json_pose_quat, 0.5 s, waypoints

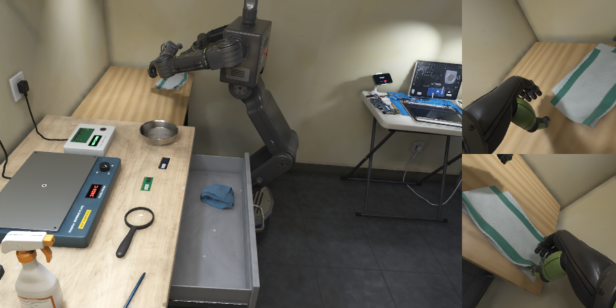R 468 -414 54, 4 -13 -99, 97 26 1, 28, tips 15 26 125, 21 68 126, 4 68 126, -13 69 121, -27 71 109. L 521 -159 89, -3 -12 -99, -97 26 -1, 50, tips 15 -14 124, 21 -79 125, 4 -79 125, -13 -80 122, -27 -82 109. Base. Camera -282 1604 876, 16 -82 -56, -96 -25 10
{"right": {"position": [0.468, -0.414, 0.054], "rotation": [0.055, 0.608, 0.791, -0.039], "gripper": 0.028, "thumb": [0.015, 0.026, 0.125], "index": [0.021, 0.068, 0.126], "middle": [0.004, 0.068, 0.126], "ring": [-0.013, 0.069, 0.121], "little": [-0.027, 0.071, 0.109]}, "left": {"position": [0.521, -0.159, 0.089], "rotation": [0.048, 0.609, -0.791, 0.040], "gripper": 0.050, "thumb": [0.015, -0.014, 0.124], "index": [0.021, -0.079, 0.125], "middle": [0.004, -0.079, 0.125], "ring": [-0.013, -0.080, 0.122], "little": [-0.027, -0.082, 0.109]}, "base": [0.000, 0.000, 0.000]}

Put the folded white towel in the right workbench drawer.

{"right": {"position": [0.546, -0.414, 0.072], "rotation": [0.053, 0.628, 0.775, -0.040], "gripper": 0.050, "thumb": [0.015, 0.014, 0.125], "index": [0.021, 0.080, 0.126], "middle": [0.004, 0.079, 0.125], "ring": [-0.013, 0.080, 0.121], "little": [-0.027, 0.082, 0.109]}, "left": {"position": [0.523, -0.235, 0.073], "rotation": [0.049, 0.586, -0.808, 0.039], "thumb": [0.015, -0.014, 0.125]}}
